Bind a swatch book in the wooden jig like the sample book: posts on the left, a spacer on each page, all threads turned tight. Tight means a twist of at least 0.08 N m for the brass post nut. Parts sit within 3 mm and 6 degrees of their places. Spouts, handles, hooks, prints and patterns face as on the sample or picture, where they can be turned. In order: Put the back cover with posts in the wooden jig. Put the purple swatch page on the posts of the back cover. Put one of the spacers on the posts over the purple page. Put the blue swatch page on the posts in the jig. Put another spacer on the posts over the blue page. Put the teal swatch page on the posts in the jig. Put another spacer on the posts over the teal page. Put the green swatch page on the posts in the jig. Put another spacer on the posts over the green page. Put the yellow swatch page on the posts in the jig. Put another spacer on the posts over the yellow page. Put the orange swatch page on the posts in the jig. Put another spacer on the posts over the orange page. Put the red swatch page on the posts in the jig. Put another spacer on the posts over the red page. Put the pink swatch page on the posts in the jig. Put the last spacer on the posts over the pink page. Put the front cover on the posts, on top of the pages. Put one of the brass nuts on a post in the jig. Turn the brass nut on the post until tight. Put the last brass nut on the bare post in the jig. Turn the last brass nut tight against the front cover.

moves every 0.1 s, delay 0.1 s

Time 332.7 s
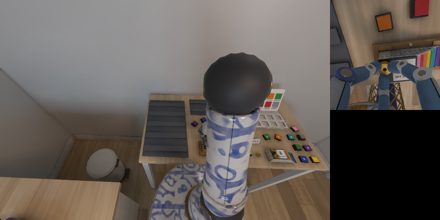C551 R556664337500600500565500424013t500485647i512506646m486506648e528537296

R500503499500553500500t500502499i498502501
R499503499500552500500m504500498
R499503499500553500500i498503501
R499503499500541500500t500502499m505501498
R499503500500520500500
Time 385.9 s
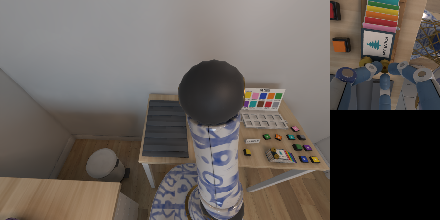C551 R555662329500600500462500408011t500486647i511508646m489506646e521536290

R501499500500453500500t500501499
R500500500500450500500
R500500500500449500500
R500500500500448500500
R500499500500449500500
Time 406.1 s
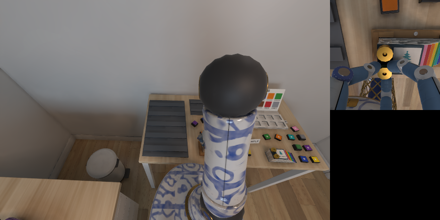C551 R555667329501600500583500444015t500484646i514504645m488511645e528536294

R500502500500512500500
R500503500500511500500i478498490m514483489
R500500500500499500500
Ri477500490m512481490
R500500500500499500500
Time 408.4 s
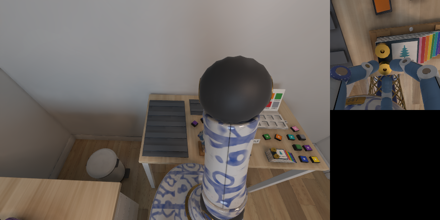C551 R555662329501600500578500438022t500481646i518506645m485512646e528534289

Rt500498500i501503501m497499501
R500499500i500503501
Ri500502501m498499501
Rt500498500i501502500m498500500
R500495500t500493500i506504500m493503500
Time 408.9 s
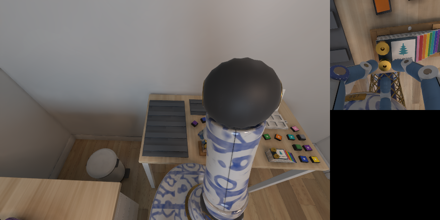C551 R555661329501600500578499438026t500478646i519510646m482511647e528534288

R501487501t500488500i511507500m489506500
R505480504t500484500i514509500m485508500
R511476509t500483500i516509500m484509500
R520478516
R527483522
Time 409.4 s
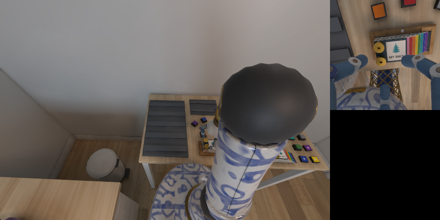C551 R559652332501600500578500438065t500459646i535520646m465520647e532531281

R531487526
R531489526i501501500
R531488525
R530488524
R525491519
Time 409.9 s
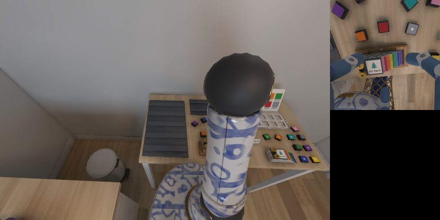C551 R577644347500600499578499438073t500455646i539522646m461522647e531537297

R517494514
R509496508
hold
R501500500
hold
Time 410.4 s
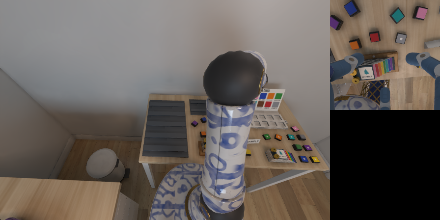C551 R582642351500600500578499438073t500455646i539522646m461522647e532539302

hold
hold
hold
hold
hold
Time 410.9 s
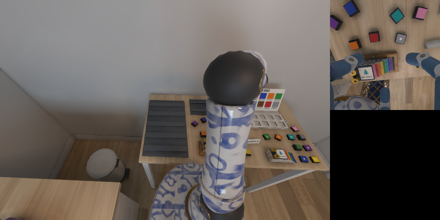C551 R582642351501600500578499438073t500455646i539522646m461522647e532539302

hold
hold
hold
hold
hold
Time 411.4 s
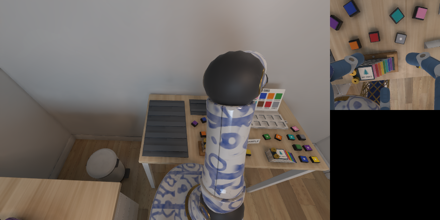C551 R582642351501600500578499438073t500455646i539522646m461522647e532539302

done
